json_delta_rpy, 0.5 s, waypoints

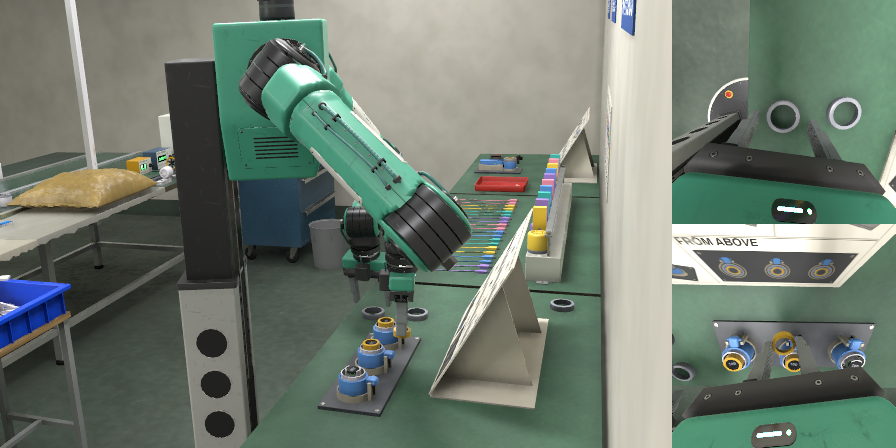R 276 -160 97, -4 1 -100, -12 -99 -1, 34. L 225 130 45, 8 20 -98, 92 -39 0, 71. Base. Camera 195 -1530 684, -3 96 -26, 100 2 -5

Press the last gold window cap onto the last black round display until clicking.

{"right": {"position": {"x": -61.0, "y": -93.5, "z": -0.3}, "rotation": {"roll": -0.3, "pitch": -1.4, "yaw": 0.3}, "grip": 0.22}, "left": {"position": {"x": -0.1, "y": -0.3, "z": 0.1}}, "base": {"forward": 0.1, "left": -0.1, "turn_left": 0.0}}
